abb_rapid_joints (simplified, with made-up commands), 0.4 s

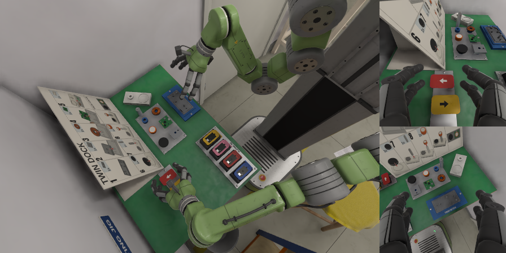R joints 47 -19 32 135 126 160 -170, 352 -400 178, 52 -19 -83, -43 -90 -6, 126, tips 18 -74 147, 18 74 147, -18 74 147, -18 -74 147. L joints -19 31 36 20 75 -88 36, 610 -177 72, 0 -77 -64, -100 0 0, 75, tips 18 46 147, 18 -46 146, -18 -46 146, -18 46 147. Torso joints 695. Base. Camera 591 -45 798, -22 -29 -93, -76 64 -3
T_ROB_R: MoveAbsJ [47.5,-19.1,32.3,135.4,125.5,160.2,-170.4], v10, fine, tool0;
T_ROB_R: g_MoveTo 126.1;
T_ROB_R: Set_thumb [18.4,-73.9,146.7];
T_ROB_R: Set_index [18.4,73.7,146.7];
T_ROB_R: Set_middle [-18.4,73.7,146.7];
T_ROB_R: Set_ring [-18.4,-73.7,146.7];
T_ROB_L: MoveAbsJ [-18.8,30.7,36.4,20.1,75.0,-87.7,35.8], v10, fine, tool0;
T_ROB_L: g_MoveTo 75.4;
T_ROB_L: Set_thumb [18.4,45.6,146.7];
T_ROB_L: Set_index [18.4,-45.8,146.3];
T_ROB_L: Set_middle [-18.4,-45.5,146.4];
T_ROB_L: Set_ring [-18.4,45.6,146.7];
Set_torso [695.3];
Set_base [0.0,0.0,0.0];

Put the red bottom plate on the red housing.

T_ROB_R: Set_index [18.4,73.6,146.7];
T_ROB_R: Set_middle [-18.4,73.6,146.7];
T_ROB_L: MoveAbsJ [-20.0,35.1,29.1,18.6,74.2,-83.0,31.2], v80, fine, tool0;
T_ROB_L: g_MoveTo 76.0;
T_ROB_L: Set_thumb [18.4,46.5,146.6];
T_ROB_L: Set_index [18.4,-46.1,146.3];
T_ROB_L: Set_middle [-18.4,-45.8,146.4];
T_ROB_L: Set_ring [-18.4,45.9,146.7];
